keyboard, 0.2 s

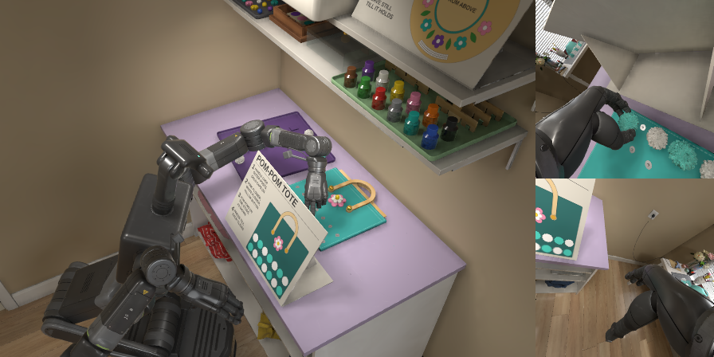R -156 1017 619, 0 100 0, 100 0 -6, 96, tips 15 -12 123, 21 106 124, 4 106 125, -13 107 122, -28 104 102. L 117 1169 1097, 0 100 0, 11 0 99, 28, tips 15 -26 124, 24 -68 125, 6 -70 125, -10 -43 56, -22 -42 51. Base. Camera 2060, -2 68 73, 100 3 0

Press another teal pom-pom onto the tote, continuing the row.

L> x15
